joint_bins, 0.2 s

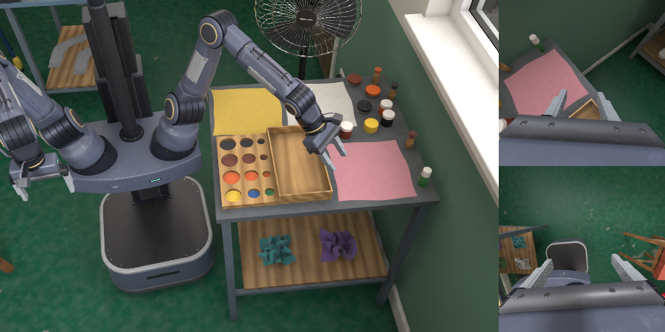R joints -11 7 7 91 -20 88 20, 396 -204 216, 0 0 -100, 0 -100 0, 110. L joints 15 7 -25 90 -26 35 10, 425 605 161, 39 46 -80, 65 -75 -11, 55. Torso joints 381. Base. Camera 1289 149 1238, -64 14 -76, 23 97 -1

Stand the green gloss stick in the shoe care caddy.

128 128 128 128 128 128 128 255 145 139 123 118 145 106 120 128 128 128 128 128
